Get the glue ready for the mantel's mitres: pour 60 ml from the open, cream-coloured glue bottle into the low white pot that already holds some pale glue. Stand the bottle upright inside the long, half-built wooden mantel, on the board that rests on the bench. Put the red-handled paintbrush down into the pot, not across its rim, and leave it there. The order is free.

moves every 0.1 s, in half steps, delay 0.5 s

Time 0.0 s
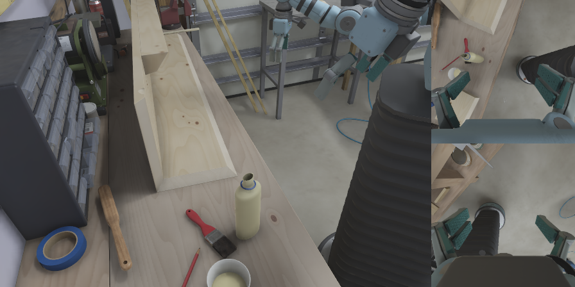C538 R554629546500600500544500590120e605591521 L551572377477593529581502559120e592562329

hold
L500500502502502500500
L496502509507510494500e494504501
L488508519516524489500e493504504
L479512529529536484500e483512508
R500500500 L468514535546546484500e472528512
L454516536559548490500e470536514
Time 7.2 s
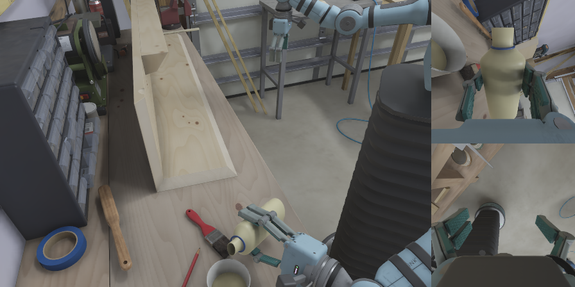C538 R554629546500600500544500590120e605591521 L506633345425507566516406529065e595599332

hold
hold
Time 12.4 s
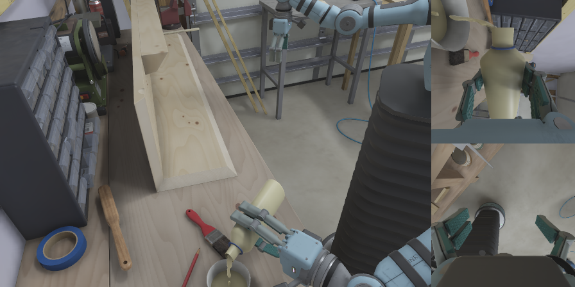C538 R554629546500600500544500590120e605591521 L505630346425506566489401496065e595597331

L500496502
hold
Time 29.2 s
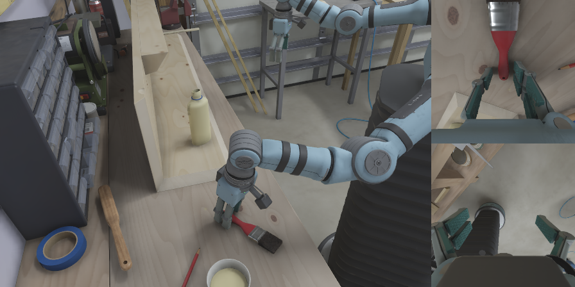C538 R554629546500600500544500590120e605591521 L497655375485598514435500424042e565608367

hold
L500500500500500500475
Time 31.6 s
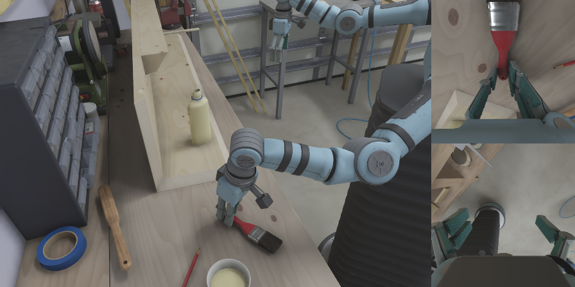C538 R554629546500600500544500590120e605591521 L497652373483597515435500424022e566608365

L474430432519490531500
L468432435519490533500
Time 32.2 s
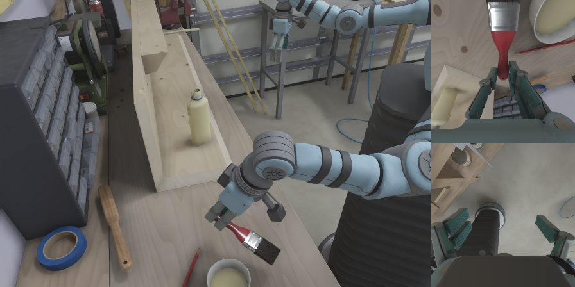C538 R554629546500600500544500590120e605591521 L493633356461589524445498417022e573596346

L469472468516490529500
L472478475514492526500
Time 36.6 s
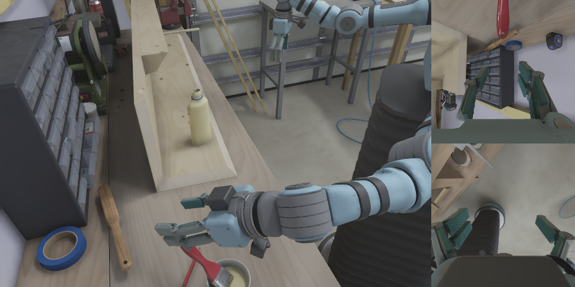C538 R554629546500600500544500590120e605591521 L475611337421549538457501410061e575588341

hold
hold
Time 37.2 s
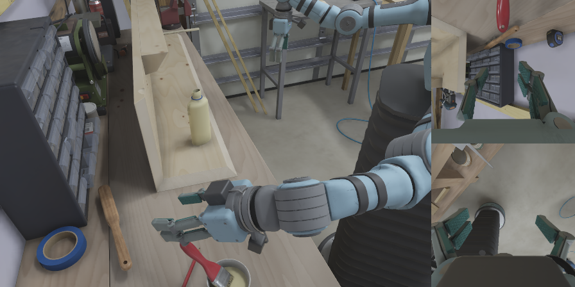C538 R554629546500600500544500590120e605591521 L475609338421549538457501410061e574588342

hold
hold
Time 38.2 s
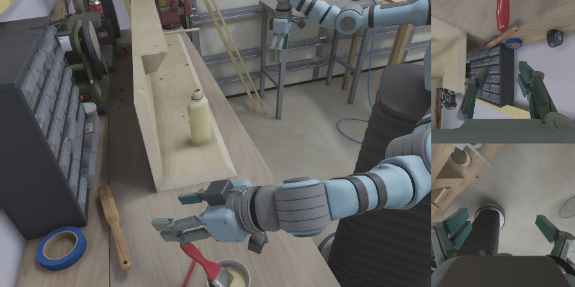C538 R554629546500600500544500590120e605591521 L475609338421549538457501410061e574588342

done
